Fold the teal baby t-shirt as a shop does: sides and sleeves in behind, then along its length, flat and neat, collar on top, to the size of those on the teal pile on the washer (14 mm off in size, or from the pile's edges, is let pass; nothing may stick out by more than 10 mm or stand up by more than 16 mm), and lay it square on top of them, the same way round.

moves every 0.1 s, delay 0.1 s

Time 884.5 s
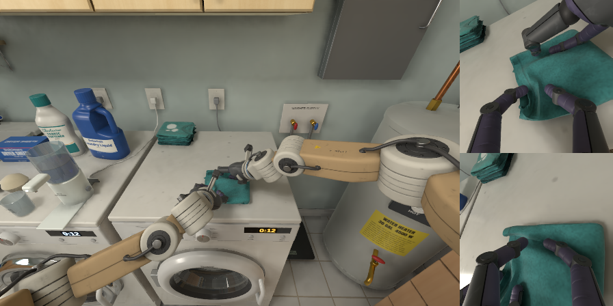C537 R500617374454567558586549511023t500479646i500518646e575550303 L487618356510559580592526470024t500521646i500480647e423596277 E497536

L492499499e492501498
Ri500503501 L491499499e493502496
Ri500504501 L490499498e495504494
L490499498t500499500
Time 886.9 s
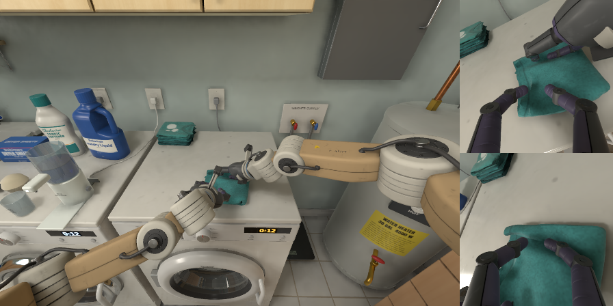C537 R500617374454567558586549511024t500479646i500520646e575550303 L490612353510558581592526470024t500521646i500480647e423594280 E497536

Ri500504501 L512502496
hold
L500499499
L500499499
L500499499
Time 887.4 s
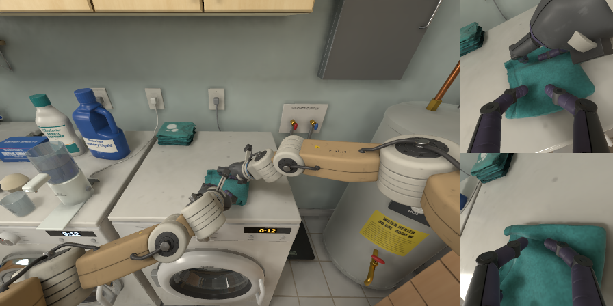C537 R500617374454567558586549511024t500479646i500520646e575550303 L495613353510558581592526470024t500521646i500480647e427592281 E497536

L500502498
L500506498
L500508499
Ri500504502 L500508499499501500500
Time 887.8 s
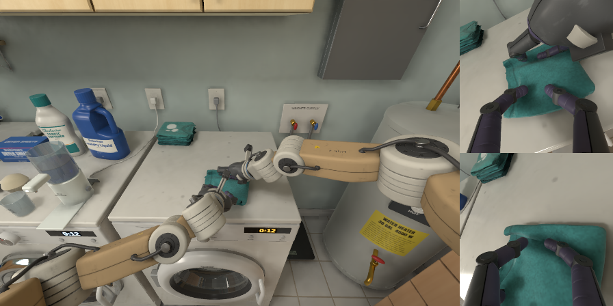C537 R500617374454567558586549511024t500479646i500520646e575550303 L495615352510558581592526470024t500521646i500480647e427593281 E497536

L500506499
L500505498500500500500
Ri500504501 L500503499
L500502499t500500501
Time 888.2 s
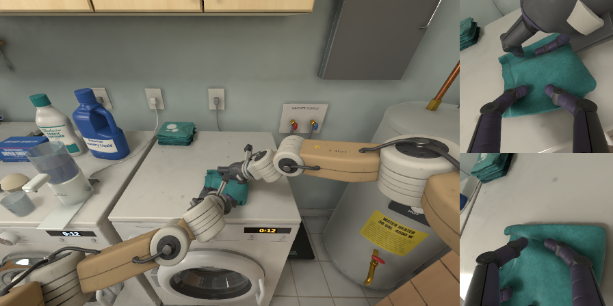C537 R500617374454567558586549511024t500479646i500520647e575550304 L495618352510559580592526469024t500521645i500480647e427594280 E497536

hold
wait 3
Ri500504500
hold
B500498500
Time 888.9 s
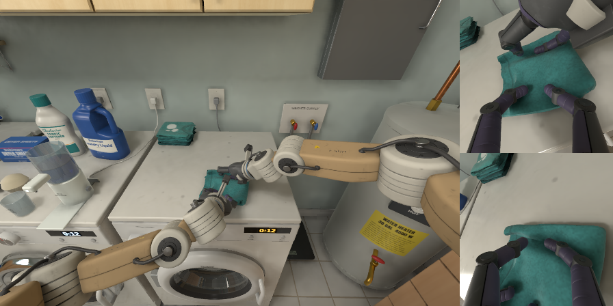C537 R500617374454567558586549511024t500479646i500520647e575550304 L495619352510558580592526470024t500520646i500480647e427594280 E497536

B499496500
B499495500
Ri500504501 B499494500
Lt500502500 B499492500
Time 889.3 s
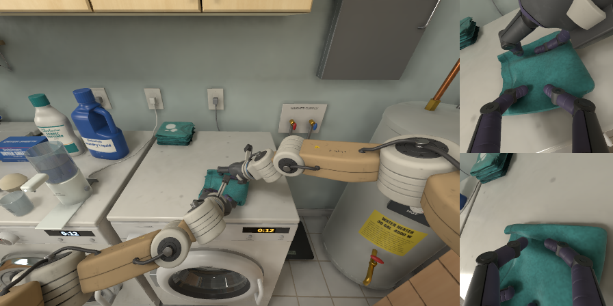C537 R500617374454567558586549511024t500479646i500520646e575550304 L495619352510558580592526470023t500519646i500480647e427594280 E497536

B499491500
B499491500
Lt500503501 B499490500
Ri500504502 B499489500
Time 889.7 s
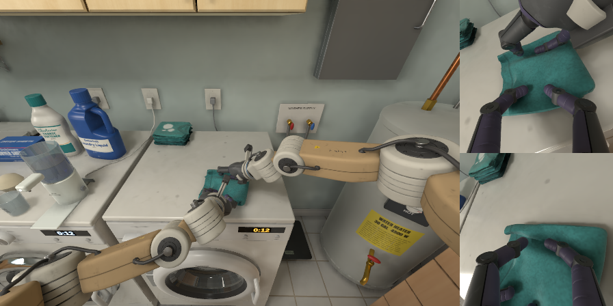C537 R500617374454567558586549511024t500479646i500520646e575550304 L495619352510558580592526470023t500520646i500480647e427594280 E497536

B498489500
B498489500
B498490500
B499490500
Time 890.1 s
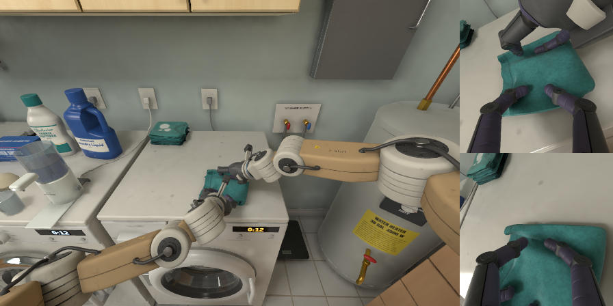C537 R500617374454567558586549511024t500479646i500520647e575550304 L495619352510558581592526470024t500520646i500480647e427594280 E497536

B499490500
B499490500
B499491500
Ri500504500 B499492500
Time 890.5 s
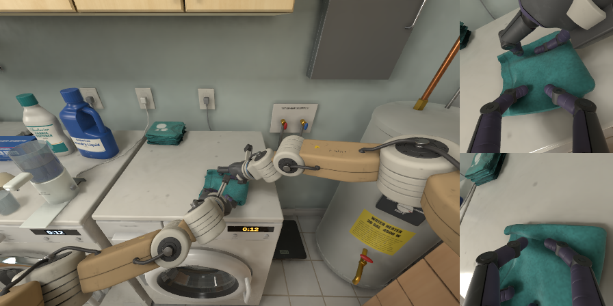C537 R500617374454567558586549511024t500479646i500520647e575550304 L495619352510558580592526470024t500520646i500480647e426594280 E497536

B499493500
B499494500
B499496500
B499497500
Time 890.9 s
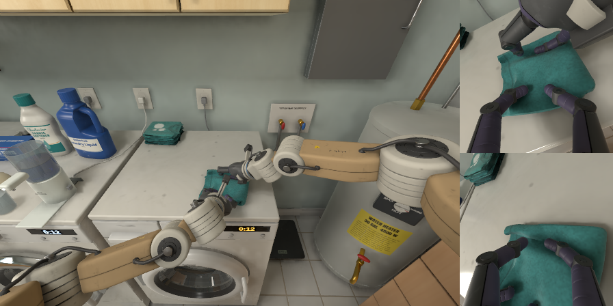C537 R500617374454567558586549511024t500479646i500520646e575550304 L495619352510558580592526470024t500520646i500480647e427594280 E497536

hold
hold
B500499500
B500497500
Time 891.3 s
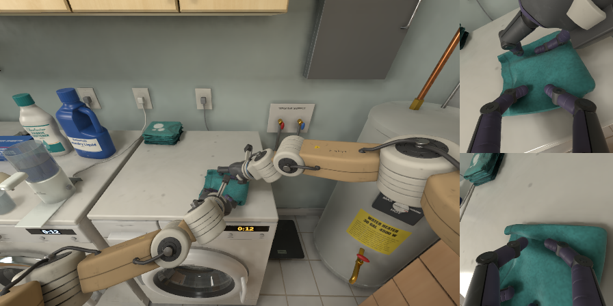C537 R500617374454567558586549511024t500479646i500520646e575550304 L495619352510558580592526470024t500520646i500480647e427594280 E497536

Ri500503501 B500496500
B499495500
Ri500503502 B499493500
B499492500
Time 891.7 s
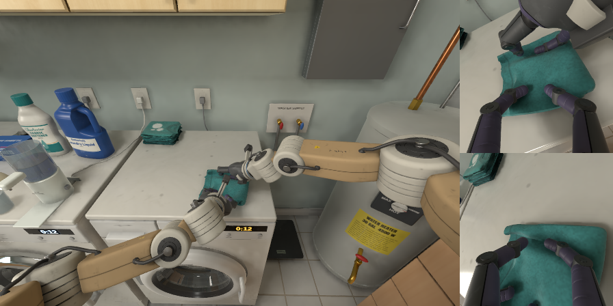C537 R500617374454567558586549511024t500479646i500520646e575550303 L495619352510558580592526470024t500520646i500480647e427594280 E497536

B499491500
Ri500504501 B499491500
B499490500
B498489500
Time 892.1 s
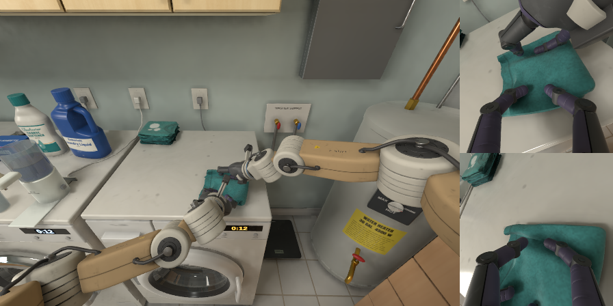C537 R500617374454567558586549511024t500479646i500519647e575550304 L495619352510558580592526470024t500520646i500480647e426594280 E497536

B498489500
B498489500
Ri500505500 Lt500503500 B499490500
B499490500
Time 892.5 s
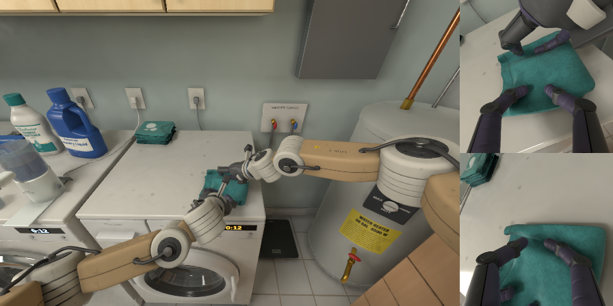C537 R500617374454567558586549511024t500479646i500520647e575550304 L495619352510558580592526470024t500521646i500480647e426594280 E497536

B499490500
Lt500502501 B499491500
B499492500
Lt500501501 B499493500
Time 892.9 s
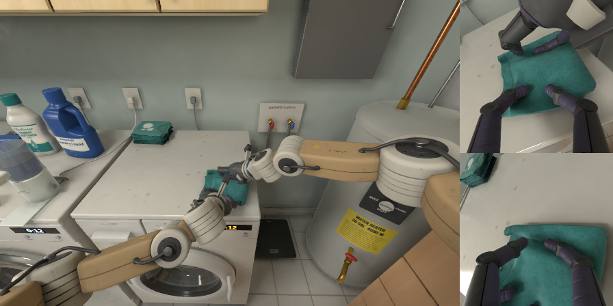C537 R500617374454567558586549511025t500479646i500520646e575550304 L495619352510558580592526470025t500521646i500480647e427594280 E497536

B499494500
B499495500
hold
B500498500
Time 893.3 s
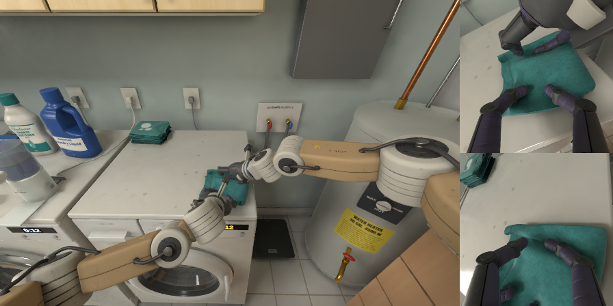C537 R500617374454567558586549511025t500479646i500520646e575550304 L495619352510558580592526470024t500521646i500480647e427594280 E497536

Ri500503502
B499498500
B499495500
B499493500
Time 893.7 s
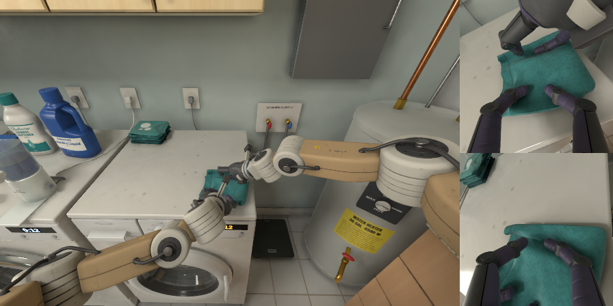C537 R500617374454568558586549511024t500479646i500520647e576550304 L495619352510558580592525470024t500521646i500480647e427594280 E497536

Ri500504501 B499492500
B499491500
B499491500
B499493500
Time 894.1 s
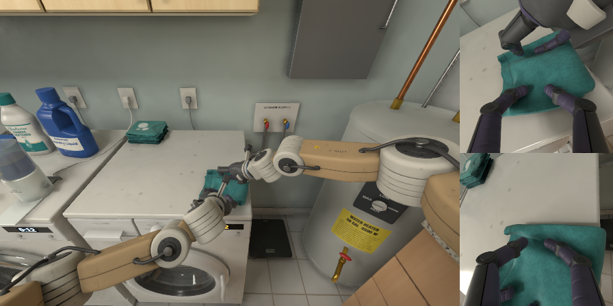C537 R500617374454567558586549511024t500479646i500520647e575550304 L495619352510558580592526470024t500521646i500480647e427594280 E497536

Ri500504500 B499495500
hold
hold
hold
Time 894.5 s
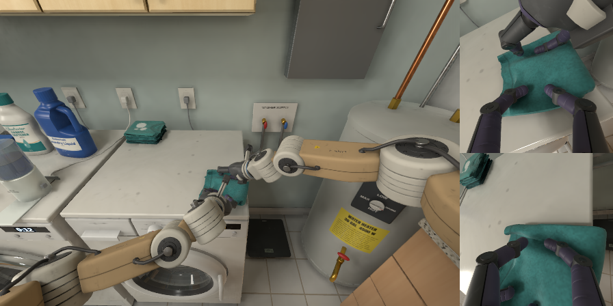C537 R500617374454567558586549511024t500479646i500520646e575550304 L495619352510558580592526470024t500521646i500480647e427594280 E497536

Ri500504501
hold
R501498499 L501499499
L503499499
R502498499 L505499499
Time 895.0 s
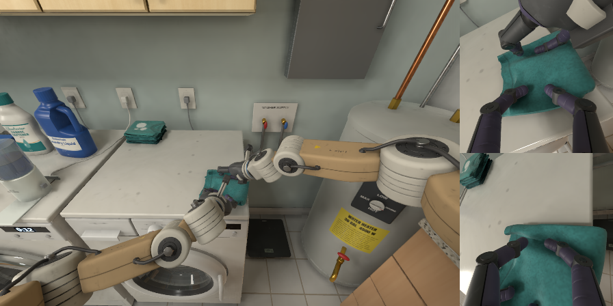C537 R500617374454567558586549511024t500479646i500520646e575550304 L495619352510558580592526470024t500521646i500480647e427594280 E497536

R503499498 L506499499
R504499498 L508499499
R505499499i500503501 L509499499
R505499499 L509499499
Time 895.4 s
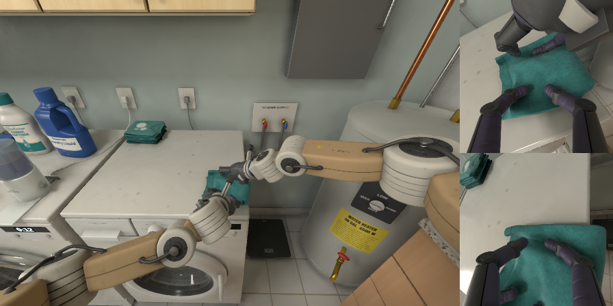C537 R501617374454567558586549511025t500479646i500521647e576550303 L498619352510558580592526470024t500521646i500480647e429593281 E497536

R504499499 L508499499
R504499499 L508499499
R504499499i500502501 L507499499
L505499499
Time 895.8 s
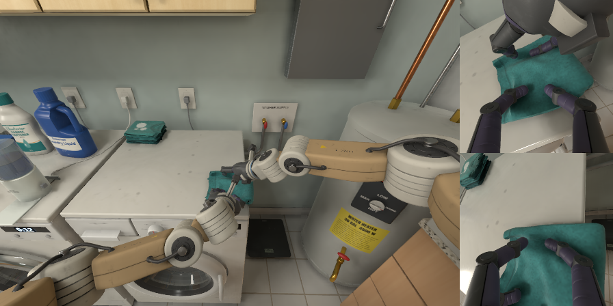C537 R503617374454567558586549511025t500479646i500521647e578550303 L502619352510558581592526470024t500521646i500480647e433592281 E497536

R501499498 L503499499
hold
R501499499
L500499499
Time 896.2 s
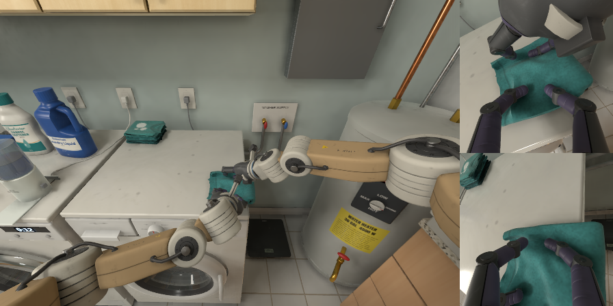C537 R503617374454567558586549511024t500479646i500520647e579550303 L502619352510558580592526470024t500521646i500480647e434592281 E497536

R500499499
R499498499t500499500i500504501 Lt500503500i500499500
R499493499 L500494499
R499488499t500499500i500505500 L499489499t500504500i500498500
R500486499t500499500i500504500 L499486499i500499500
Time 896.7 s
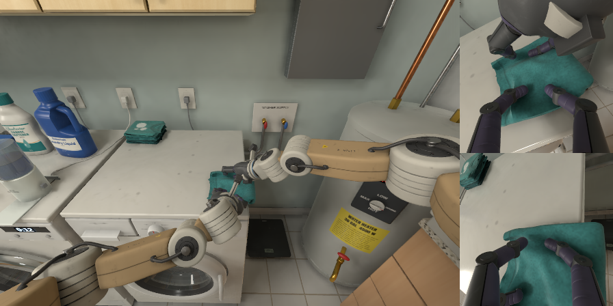C537 R504616374454567558586549511026t500478646i500521647e579549303 L503618352510559580592526470026t500522646i500479647e434592281 E497536

R500486500t500497500 L499487499t500501500
R501487500500501504500t500498500i500500499 L500492499t500499500
R504489500500502508500t500497500i500501499 L500495499t500499500i500498500
R509491501501502510500 L501495498502502504500t500501500
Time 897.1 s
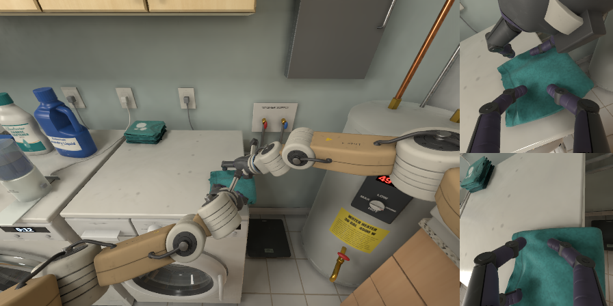C537 R504611374452566558585552510032t500476646i500524647e582547303 L502614352510559580592526470029t500524646i500478647e434591282 E497536

R512491501501502511500t500496500i500503500 L502492497503504508500t500502500i500497500
R514492501501502511500 L503490496504505510500
R516493501501502511500t500497500i500503500 L505490494504506511500t500503500i500497500
R516493501501502511500t500498500 L506491493504506511500t500502500
